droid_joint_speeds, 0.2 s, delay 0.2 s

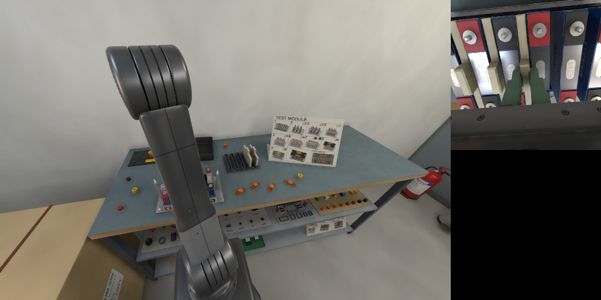R joints -21 25 106 0 48 20, 435 71 121, 0 0 -100, 1 -100 0, 11. Torso joints 530. Base. Head -11 38. Camera -84 -16 684, 77 -15 -62, -19 -98 0

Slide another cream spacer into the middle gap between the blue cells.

[0.00, 0.00, 0.00, 0.00, 0.00, 0.00, 0.76, 0.000, 0.000, 0.000, 0.00, 0.00, 0.00]
